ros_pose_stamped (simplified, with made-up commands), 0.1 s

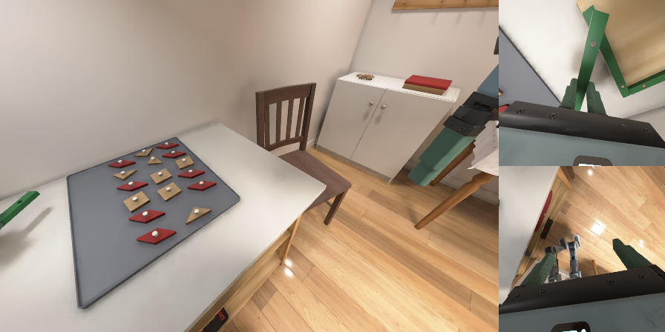R 385 -276 276, 0 0 -100, 0 -100 0, 110. L 414 580 81, 1 1 -100, -5 100 0, 19. Base. Head 1 41. Camera 232 1 422, 75 1 -66, 1 -100 0
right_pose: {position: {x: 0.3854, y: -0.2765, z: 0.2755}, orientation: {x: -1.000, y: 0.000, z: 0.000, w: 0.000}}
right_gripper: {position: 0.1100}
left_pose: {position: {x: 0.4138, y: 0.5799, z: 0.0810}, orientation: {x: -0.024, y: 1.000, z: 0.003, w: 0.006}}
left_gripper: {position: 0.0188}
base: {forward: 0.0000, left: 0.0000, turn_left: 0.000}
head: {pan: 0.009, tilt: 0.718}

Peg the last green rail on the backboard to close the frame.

right_pose: {position: {x: 0.3855, y: -0.2765, z: 0.2755}, orientation: {x: -1.000, y: 0.000, z: 0.000, w: 0.000}}
left_pose: {position: {x: 0.3748, y: 0.5906, z: 0.0799}, orientation: {x: 0.058, y: 0.998, z: 0.002, w: 0.002}}
left_gripper: {position: 0.0000}
base: {forward: 0.0000, left: -0.0001, turn_left: 0.000}
